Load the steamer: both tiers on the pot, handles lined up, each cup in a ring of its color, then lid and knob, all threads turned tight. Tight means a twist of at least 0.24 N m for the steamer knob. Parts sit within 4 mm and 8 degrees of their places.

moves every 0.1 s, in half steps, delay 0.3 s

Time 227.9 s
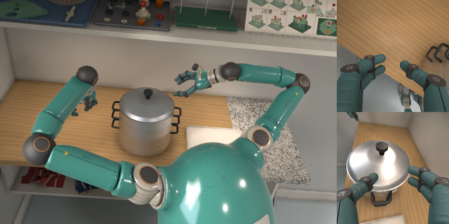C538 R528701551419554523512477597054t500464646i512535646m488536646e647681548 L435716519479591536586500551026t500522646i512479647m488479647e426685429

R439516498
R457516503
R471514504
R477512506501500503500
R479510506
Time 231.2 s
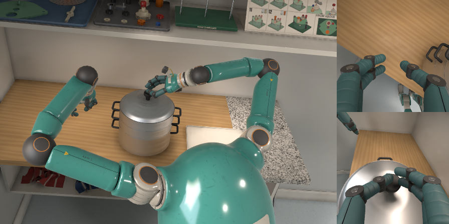C538 R500705549417552522513480597004t500492641i512511643m488516645e619675558 L435716519479591536586500551026t500522646i512479647m488479647e426685429

Rt500483505i500513504m500508502
R499500497t500477504i500520503m500518501
Rt500481501i500518501m500522500
Ri500512500m500515499
R500500500m500504499
R499504494498500499500m500498500
R498510492497500498500
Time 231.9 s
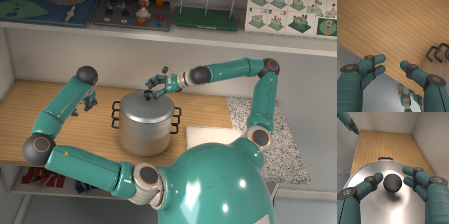C538 R500705548417552522513480597042t500471646i512528647m488531647e618675558 L435716519479591536586500551026t500522646i512479647m488479647e426685429

R499514494
R501514498m500499500
hold
hold
hold
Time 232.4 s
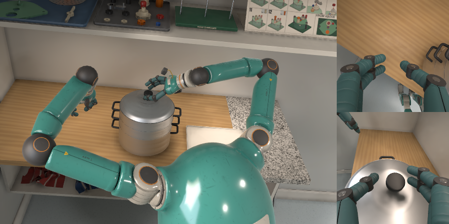C538 R500707547418553521513481597052t500465646i512534647m488535647e618675559 L435716519479591536586500551026t500522646i512479647m488479647e426685429

R499502502t500506500i500493500m500494500
R499502504t500512500i500487500m500488500
R499502504t500512500i500487500m500488500
Rt500512500i500488500m500495500
Rt500500499i500500499m500499499
Rt500501498i500500498m500496498
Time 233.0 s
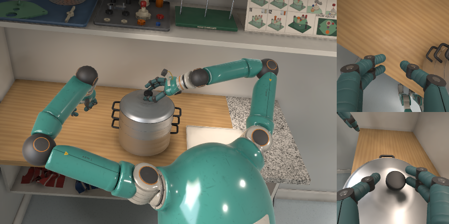C538 R500708547418553521513481597041t500471646i512528647m488529647e618675559 L435716519479591536586500551026t500522646i512479647m488479647e426685429

R499500502t500505497i500498498m500491497
Rm500492498
R498498503t500508498i500495499m500490498
R499498504t500508498i500496499
Rt500508498m500490498
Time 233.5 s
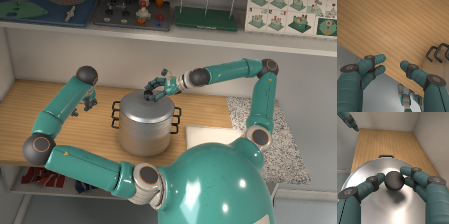C538 R500708548418553521513481597028t500478644i512520645m488527646e618676559 L435716519479591536586500551026t500522646i512479647m488479647e426685429

Rt500509498i500497500m500489498
R500500500t500507498i500499500m500490498
Rt500503499i500502501m500492499
Rt500502500m500495499
Rt500501500i500501500m500498500
Rt500500499m500501500
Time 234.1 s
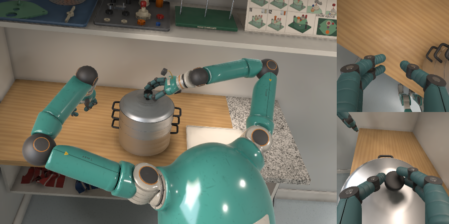C538 R500708548418553521513481597025t500479645i512515645m488526647e618676559 L435716519479591536586500551026t500522646i512479647m488479647e426685429

Rt500499500i500501500m500502500
Rt500497500i500503500m500503500
Rt500496500i500504500m500504500
Rt500487500i500516501m500511499
Rt500484500i500521501m500513499
Ri500518501m500508499
Rm500503500
Rt500497500
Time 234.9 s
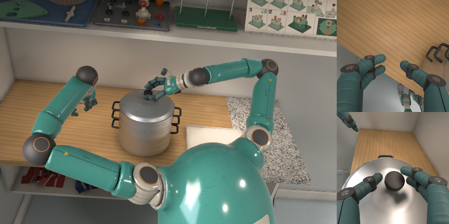C538 R500708548418553521513481597044t500469645i512525646m488535647e618676559 L435716519479591536586500551026t500522646i512479647m488479647e426685429

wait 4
R503498499
R506496499
R514492497
R523488494
R538484489
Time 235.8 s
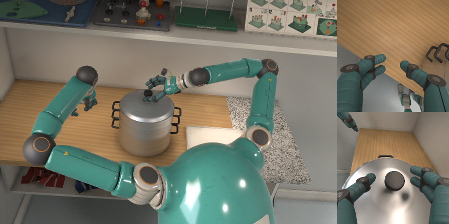C538 R500708548418553521513482597063t500459645i512539646m488541647e618676559 L435716519479591536586500551026t500522646i512479647m488479647e426685429

R552480487
R576472483
R597468478
R603464475
R598468476498498499500
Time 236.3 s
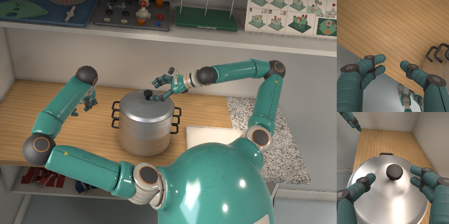C538 R508704546418553521513481597063t500459645i512539646m488540647e626676557 L435716519479591536586500551026t500522646i512479647m488479647e426685429

R578474480
R555482486
R527490492
hold
hold
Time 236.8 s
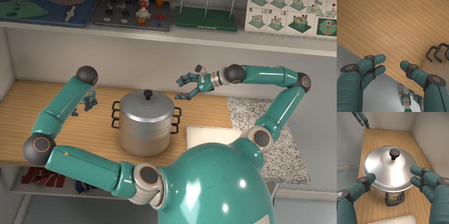C538 R532696540417553521513482598063t500459645i512539646m488540647e651681545 L435716519479591536586500551026t500522646i512479647m488479647e426685429

hold
hold
hold
hold
hold
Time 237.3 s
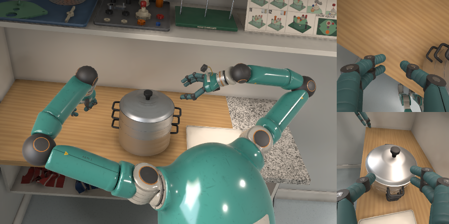C538 R536695539418553520512482598063t500459645i512539646m488540647e654683543 L435716519479591536586500551026t500522646i512479647m488479647e426685429

hold
hold
hold
hold
hold
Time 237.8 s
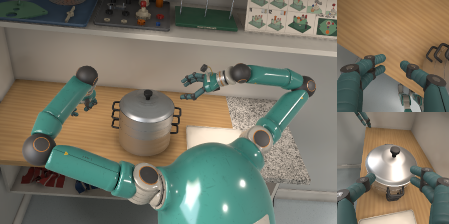C538 R536695539418553520512482598063t500459645i512539646m488540647e654683543 L435716519479591536586500551026t500522646i512479647m488479647e426685429

hold
hold
hold
hold
hold
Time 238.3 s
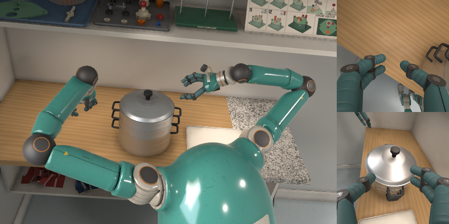C538 R536695539418553520512482598063t500459645i512539646m488540647e654683543 L435716519479591536586500551026t500522646i512479647m488479647e426685429

done
